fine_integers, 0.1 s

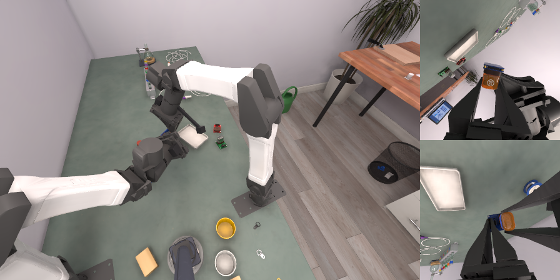R 378 -102 127, 21 34 -92, -65 75 13, 4. L 351 -81 135, 72 -66 -22, 49 27 83, 30. Camera -91 -33 640, 57 -27 -78, -43 -90 0
37812,-10204,12670,-9445,26314,3597,425,35074,-8069,13495,13800,11430,1930,2998

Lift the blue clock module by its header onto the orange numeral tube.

38274,-9938,12780,-9403,26093,3634,0,35556,-7752,13518,13864,11127,2104,1998
